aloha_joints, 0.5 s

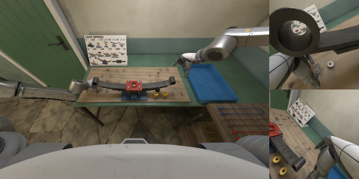R joints 100 86 -112 112 -100 32 -145, 570 -296 277, 0 0 -100, 94 34 0, 69, tips 9 -7 133, 16 109 135, 7 47 81, -11 43 71. L joints 60 71 -109 107 -4 -32 124, 587 314 43, 4 -18 -98, -100 -4 -3, 20, tips 16 -26 123, 17 -76 124, 7 -47 80, -11 -43 71. Torso joints 802. Base. Head 0 55. Camera 127 0 690, 57 0 -82, 0 -100 0
[1.041, 1.243, -1.908, 1.870, -0.078, -0.561, 2.173, 0.19, 0.016, -0.026, 0.123, 0.017, -0.076, 0.124, 0.007, -0.047, 0.080, -0.011, -0.043, 0.071, 1.749, 1.494, -1.951, 1.963, -1.745, 0.558, -2.538, 0.66, 0.009, -0.007, 0.133, 0.016, 0.109, 0.135, 0.007, 0.047, 0.081, -0.011, 0.043, 0.071, 0.802, 0.000, 0.000, 0.000, -0.001, 0.959]

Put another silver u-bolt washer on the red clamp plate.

[1.001, 1.218, -1.888, 1.834, -0.102, -0.559, 2.180, 0.19, 0.016, -0.026, 0.123, 0.017, -0.076, 0.124, 0.007, -0.047, 0.080, -0.011, -0.043, 0.071, 1.749, 1.494, -1.951, 1.964, -1.745, 0.558, -2.538, 0.67, 0.009, -0.007, 0.133, 0.016, 0.109, 0.135, 0.007, 0.047, 0.081, -0.011, 0.043, 0.071, 0.802, 0.000, 0.000, 0.000, -0.002, 0.959]
